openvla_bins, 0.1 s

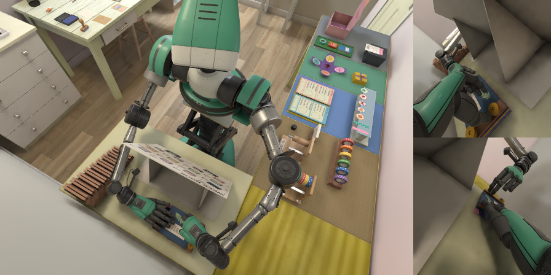R -213 329 911, 30 60 74, 83 21 -51, 29, tips 55 104 75, 27 143 98, 5 153 102, -17 145 98, -40 123 85. L -52 350 816, -11 40 91, 69 69 -22, 40, tips 11 -15 125, 24 -70 125, 6 -70 125, -10 -40 66, -21 -39 60. Base. Camera 1739, 5 -49 -87

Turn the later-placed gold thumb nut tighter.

128 128 128 128 128 128 39 128 128 128 128 128 128 128 128 128 128 128 128 128 128 128 126 121 132 128 128 128 75 128 127 128 128 128 128 128 128 128 128 128 128 128 128 128 128 128 128
